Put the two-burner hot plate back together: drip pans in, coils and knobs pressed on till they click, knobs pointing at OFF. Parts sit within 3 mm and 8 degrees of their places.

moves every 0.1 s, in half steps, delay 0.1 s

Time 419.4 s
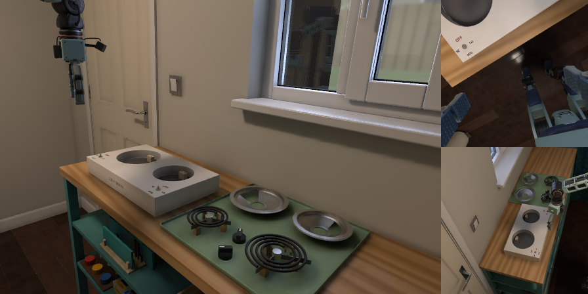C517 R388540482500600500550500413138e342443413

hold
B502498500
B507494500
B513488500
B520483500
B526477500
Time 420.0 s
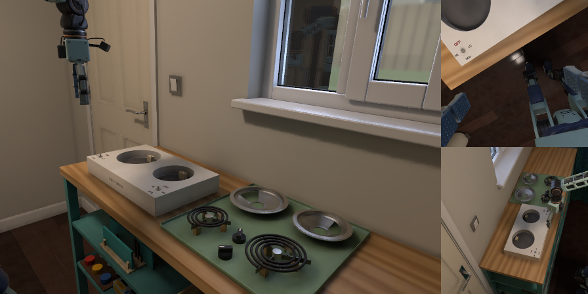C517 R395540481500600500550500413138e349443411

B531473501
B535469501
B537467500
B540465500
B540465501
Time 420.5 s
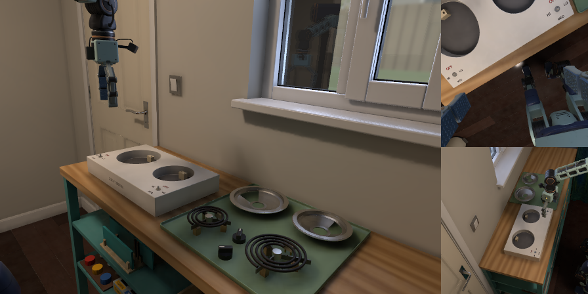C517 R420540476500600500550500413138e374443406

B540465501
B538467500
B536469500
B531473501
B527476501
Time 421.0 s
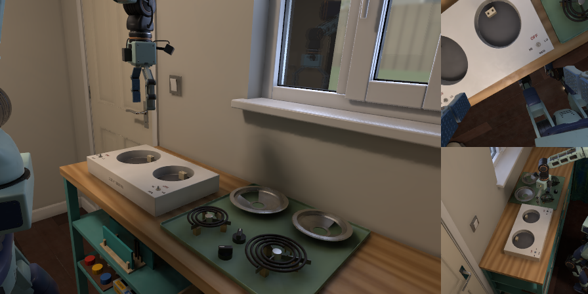C517 R445540471500600500550500413138e396443402

B521481500
B515487500
B508493500
hold
hold
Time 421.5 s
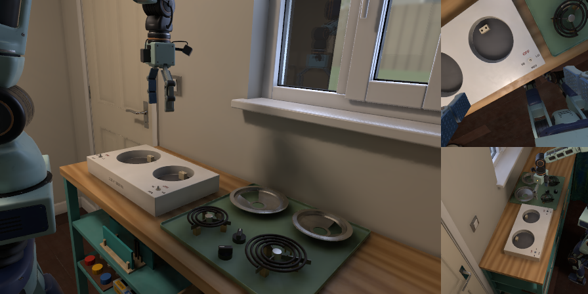C517 R456540469500600500550500413138e410443399

R511510502
R528526507500498500469
R556546514
R577564520500498500460
R588578522500496500460
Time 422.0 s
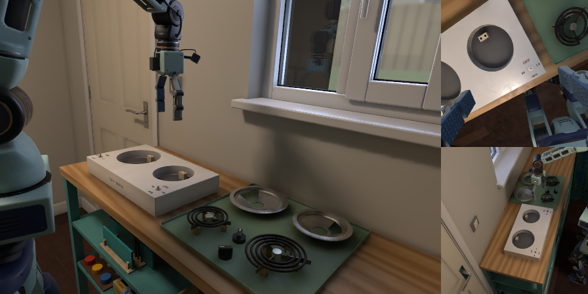C517 R466549471499600500551500414113e421447404

R595582524502496499460
R595580524501496497460
R597584523501496497460
R597582523501496497462
R599584522501496497500
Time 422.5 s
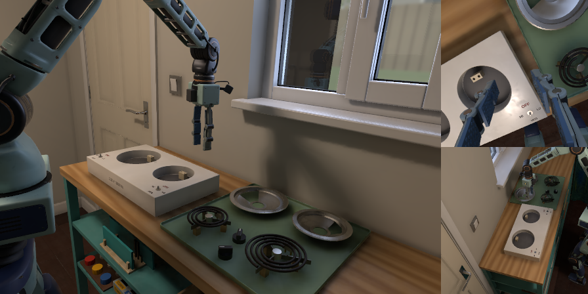C517 R493572478499600499554500416041e446463415

R595582524501496497500
R595582524501496497500
R593578522501496497500
R585572519501496497500
R565554515
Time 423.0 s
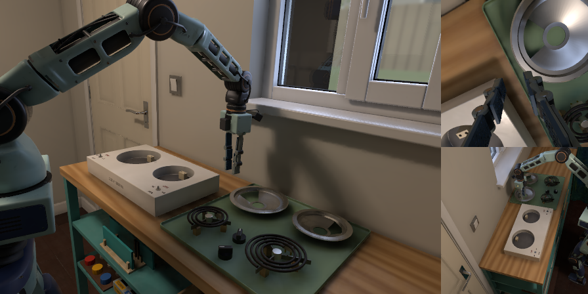C517 R515592483499600499557500418032e461482423

R539534509
R518512504
R507502502
hold
hold
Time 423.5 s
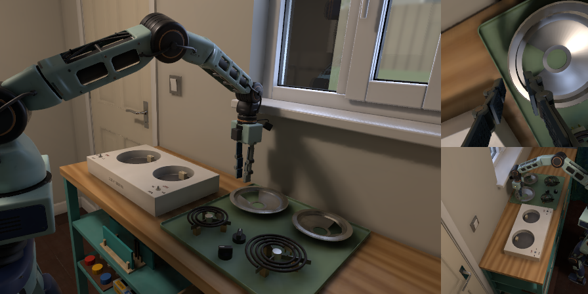C517 R523598485500600500558500418032e467494427

hold
hold
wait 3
R500512500
R501526502
R499532503500498500500
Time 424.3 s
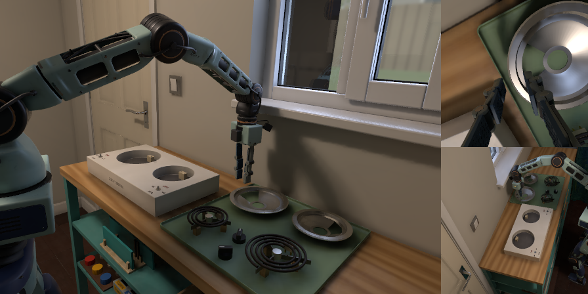C517 R523601485500600500558500418032e467495427

R498528501
R497524499
R500520500e507512495
R500514500
R502506499
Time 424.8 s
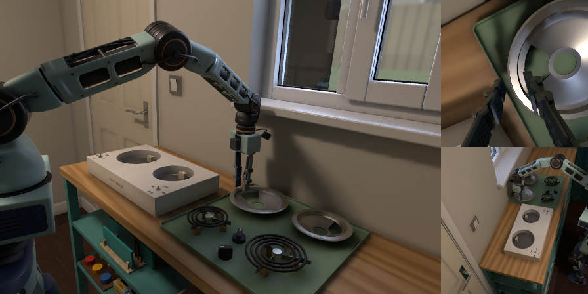C517 R523607485500600500559500419032e468498428

hold
hold
R500502500500500500468
hold
hold
hold
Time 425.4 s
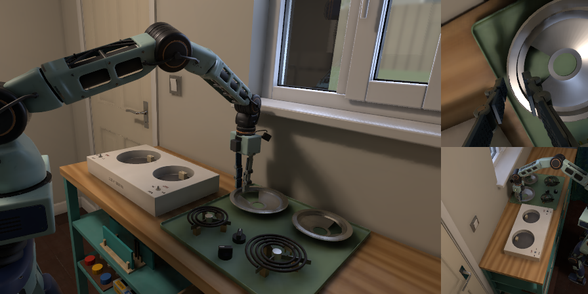C517 R523608485500600500559500419023e469498427

hold
hold
hold
hold
R500486500
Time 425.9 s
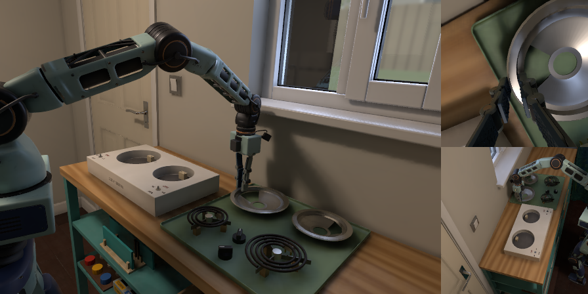C517 R523607485500600500558500419015e469498427

R500468500
R500438500
R500416500
R500406500
R500410500
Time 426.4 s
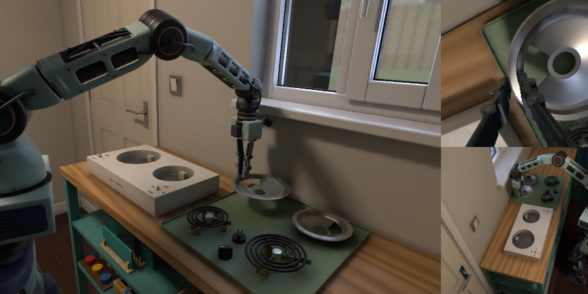C517 R523593485500600500559500419015e466492426

R500434500
R500458500
R500482500
hold
hold
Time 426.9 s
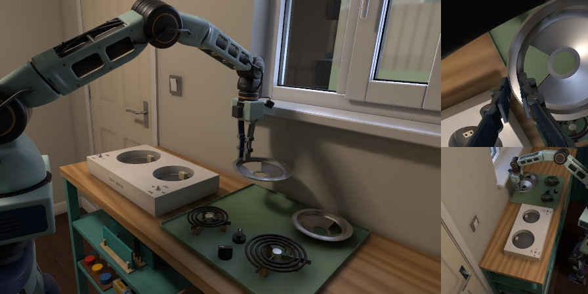C517 R523580485500600500559500419015e463486424

hold
hold
R488500508500506500500
R472500518500512500500
R449500537499520498500
R427498551497528499500
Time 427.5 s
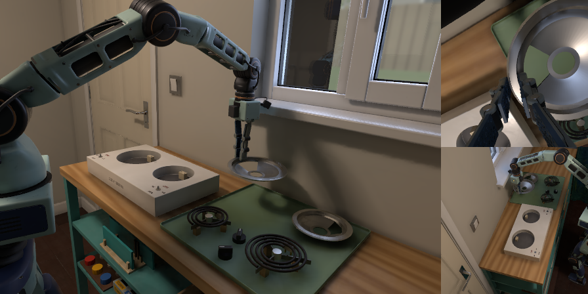C517 R519580488500600500553500415015e462485425

R410498564497534499500
R401498569500538500500
R398500572500540500500e458484536
R398500572500542500500
R396500573500542500500
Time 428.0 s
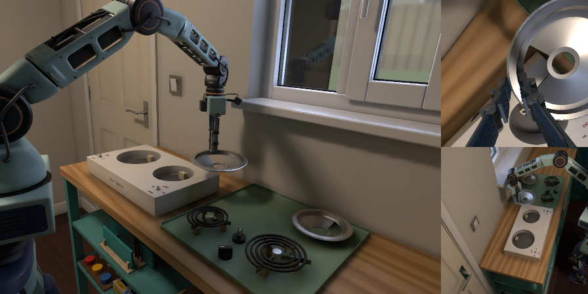C517 R493580506500600500521500402015e451479435

R396498573500540500500
R396498573500540500500
R400500571500540500500
R400500571500540500500
R397500570500540500500
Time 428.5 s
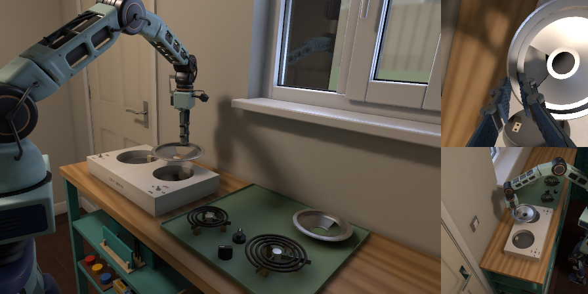C517 R465580526500600500482500402015e437479448

R396500573502540499500
R402500571502540499500
R410502564500536500500
R427506551500530500500
R457516530500518500500
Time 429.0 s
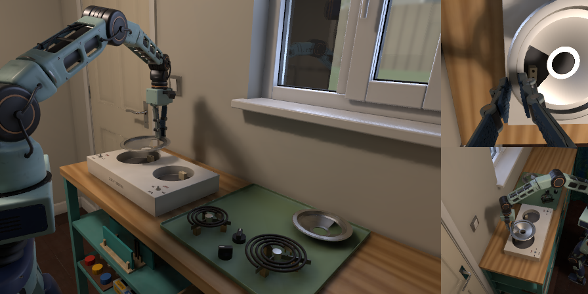C517 R439580545500600500448500415015e422486461

R481524513
R495518504501502502500
R500506500
R502498499500500500500
hold
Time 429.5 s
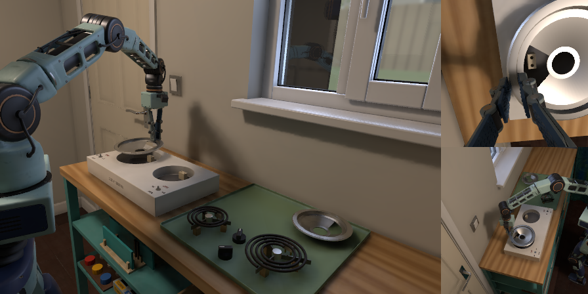C517 R435584548500600500443500418015e419490465

R499500498
R499508496
R499518496
R499524496
R499528498
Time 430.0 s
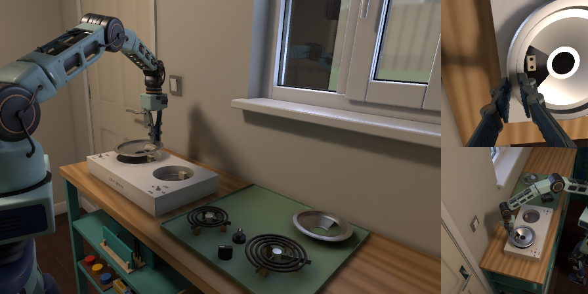C517 R434587547500600500443500418015e419490465

R499528498
R499528498
R500524500
R500518500
R500512500500502500500
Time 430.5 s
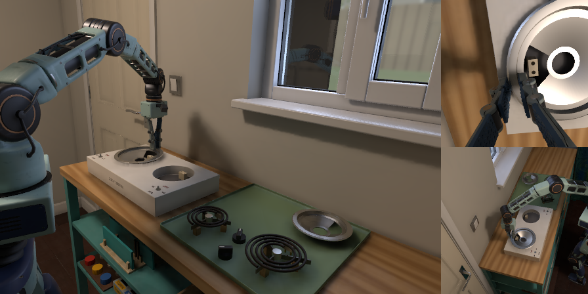C517 R434594547500600500443500418015e419493466

R500508500e508506499
R499506503
R500506500
hold
hold
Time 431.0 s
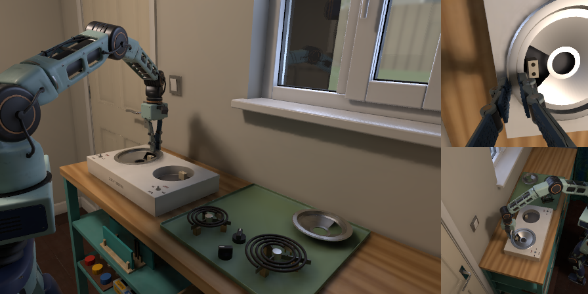C517 R434596547499600499442499418015e420495466

R499500503502500499500
hold
hold
R500502500502500499516
hold
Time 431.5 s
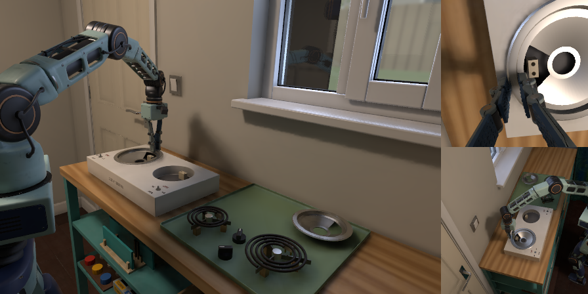C517 R434596547499600499443499418015e420495466

hold
hold
hold
hold
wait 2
R502484499
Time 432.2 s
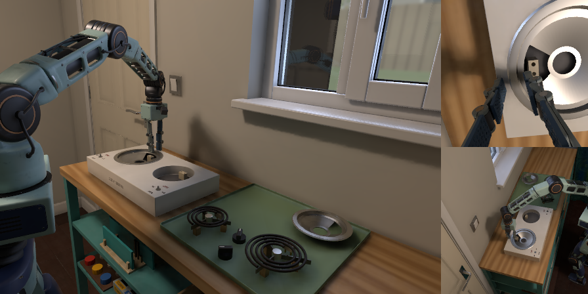C517 R434596547500600500442500418032e420494466

R505468496
R522464477500502500500
R544472457500504500500
R570482433500506500500
R583494418500506500500
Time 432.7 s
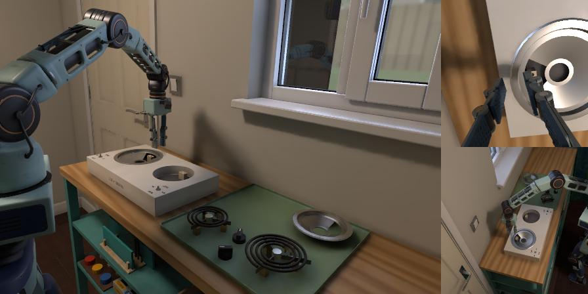C517 R443589538500600500440500420031e424484459

R590500411500506500500
R591500409498506501500
R590498411498506501500
R591500411498508501500
R590500411498508501500
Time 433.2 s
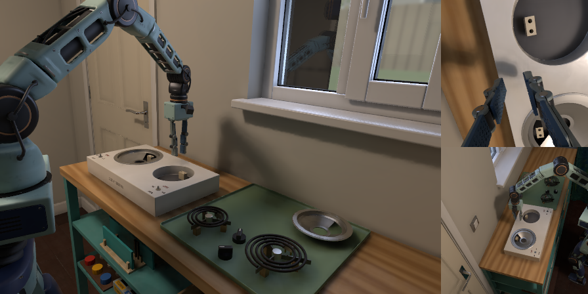C517 R468589513500600500435500424031e435474445

R590500411500506500500e542484451
R591500409500506500500e542486449
R590500411500508500500e537492455
R591500411497508499500e538496457
R591500411497506499500
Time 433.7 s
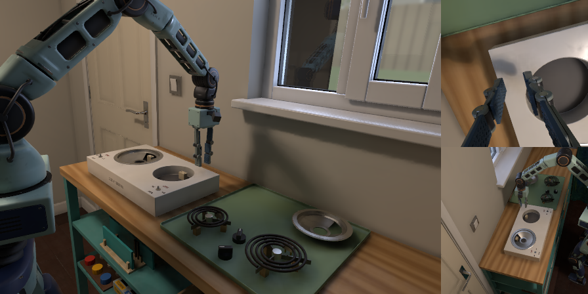C517 R493589488500600500430500428031e445471432

R588506412500506500500
R591508409500508500500
R591510411500508500500
R591514411499508498500
R588516414500506500500
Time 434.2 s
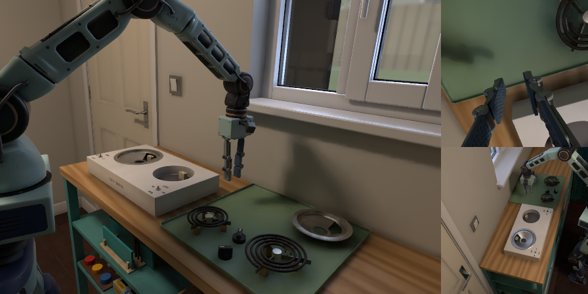C517 R517591464500600500426500433031e456474421

R591516411500506500500
R591516411499506498500
R591516411499508498500
R590516411499508498500e549550457
R588516412499506498500
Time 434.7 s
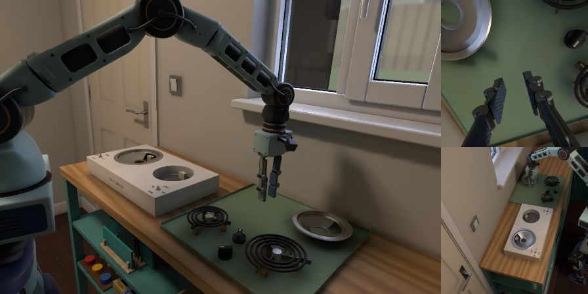C517 R540595441500600500422500438032e467483413

R583514418499506498500
R576514427500506500500
R557512444500504500500
R536508464499504498500
R516502486
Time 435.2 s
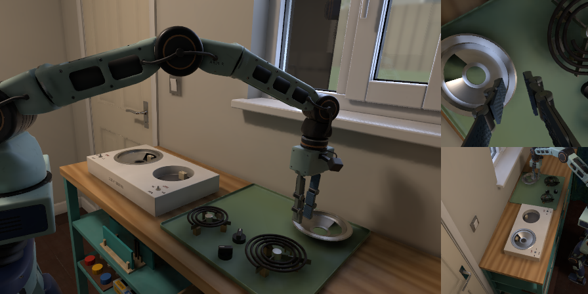C517 R559598422499600500419499441031e478500403

hold
R500500500
hold
R500500500
R500512500
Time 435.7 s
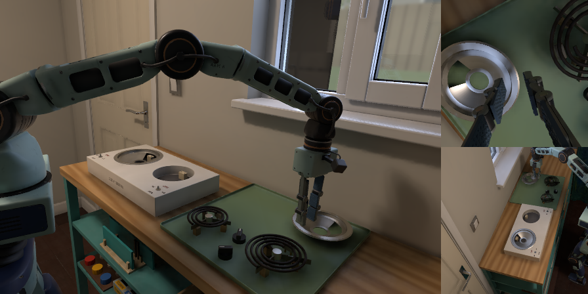C517 R560598421500600500419500442032e479502402

R500522500
R500528500
R500528500
R500524500
R500520500
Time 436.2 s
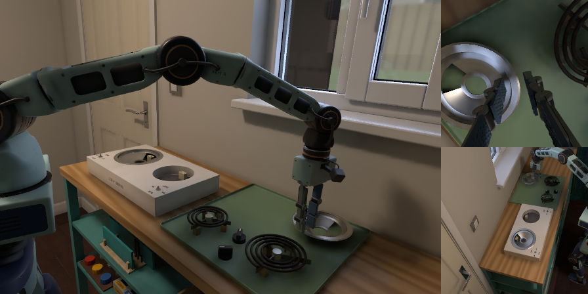C517 R560605421500600500419500442031e480505403

R500514500
R500508500
hold
hold
R500500500500500500468
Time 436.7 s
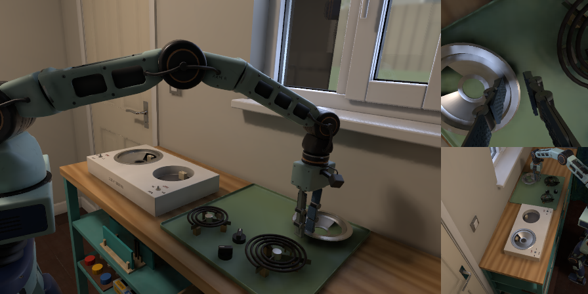C517 R560607421500600500419500442031e480506403

hold
hold
hold
hold
hold
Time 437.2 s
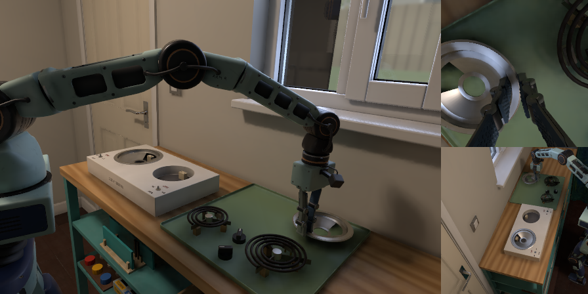C517 R560608421500600500419500442014e480506403

hold
hold
R500486500
R500468500
R500438500
R500416500
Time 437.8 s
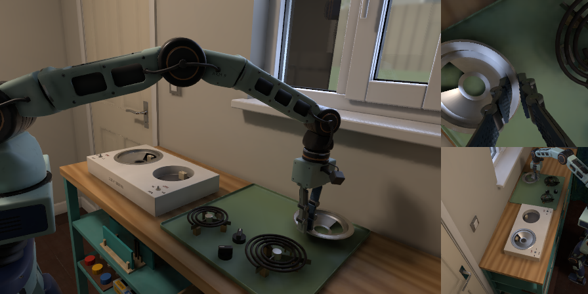C517 R560604421500600500419500442014e480505403

R500404500
R500412500
R500434500
R500460500
R500482500
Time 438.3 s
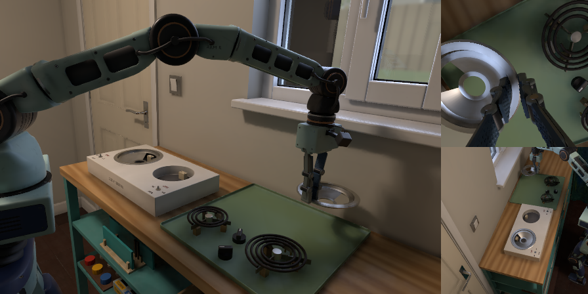C517 R560582421500600500419500442014e476495402

hold
R500500500
hold
R498500501502498499500
R486500507502496499500
R469498515499492498500
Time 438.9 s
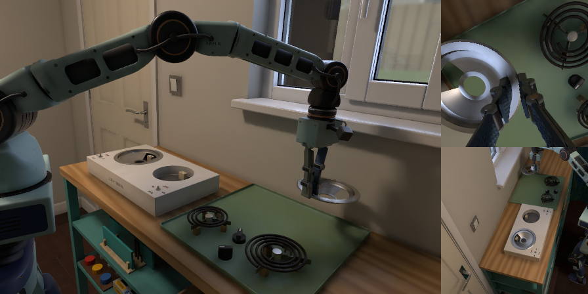C517 R560580421500600500419500441014e476494402

R441498531499484498500
R415498543500476500500e452424502
R399498550500472500500e446424502
R391498553501470502500
R386498557499470503500
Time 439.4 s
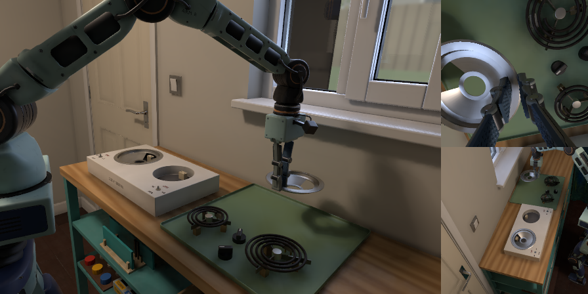C517 R536580433501600500434501424014e461473404

R385500558499470503500
R386500557501470502500
R386500557501470502500
R388498554501470502500
R388498556501470502500
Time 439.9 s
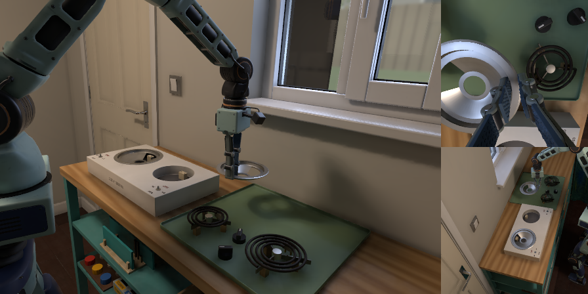C517 R508580447501600500456501410014e448461407

R386500557501470502500
R386500557499470503500
R386500557499468503500
R388500556501470502500e465484510
R401502550501474502500
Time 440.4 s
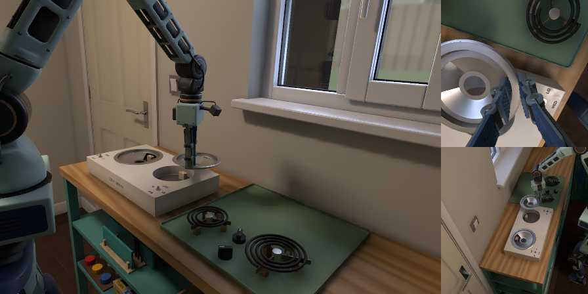C517 R474580465501600500487500401014e432453411

R417504542501476502500
R446516527501486502500
R478524510501494502500
R496518501
hold
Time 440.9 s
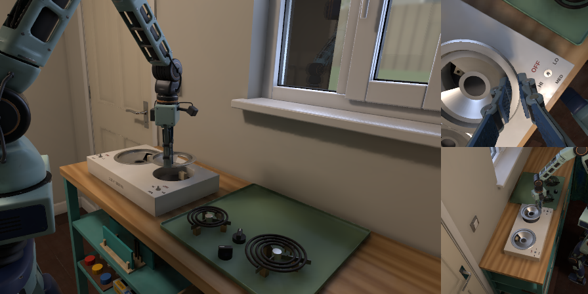C517 R461584471500600500499500400014e430453415

R500500500
hold
R500502500
R501510502
R503520503
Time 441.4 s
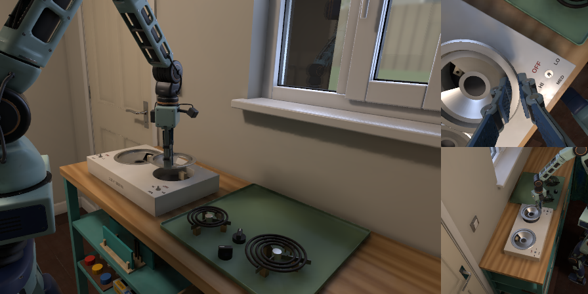C517 R461584471500600500499500400014e431453415

R505526502502500499500
R503528501
R500526500
R500526500
R500522500
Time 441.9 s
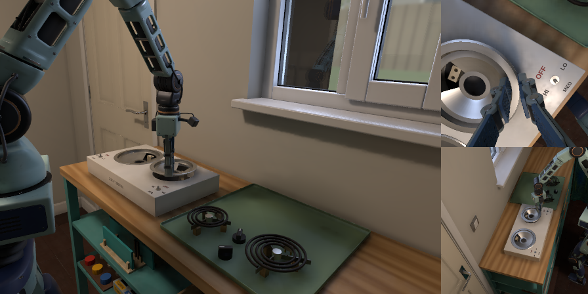C517 R462592471500600500499500400014e434456418

R500518500
R498514501
R498510501
R500504500
R500502500
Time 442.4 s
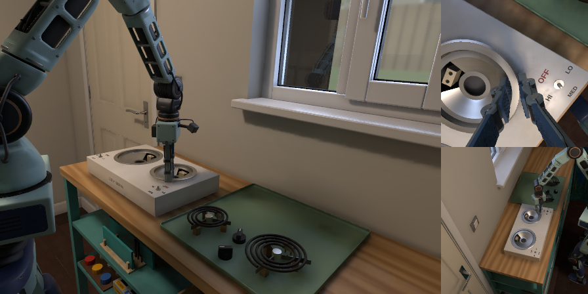C517 R462596472500600500499500400014e436458421

hold
hold
hold
R500500500500500500515
hold
hold
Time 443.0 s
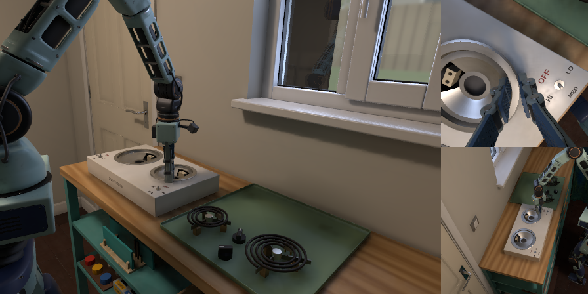C517 R462596472500600500499500400019e436459421

hold
hold
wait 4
R501484497
R504468494500498500500
R519464481500486500500
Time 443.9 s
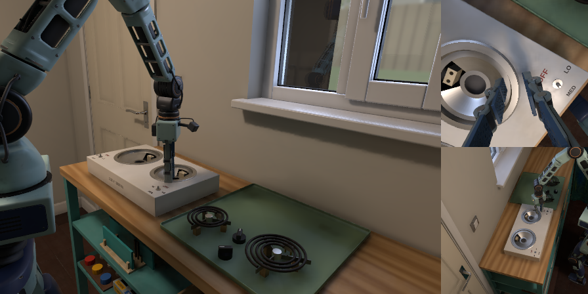C517 R462593471500600501500501400029e435457419

R539472461500472500500
R565484437500458500500
R580496419500444500500
R589502409500438500500e545510435
R590506407500436500500e548516432
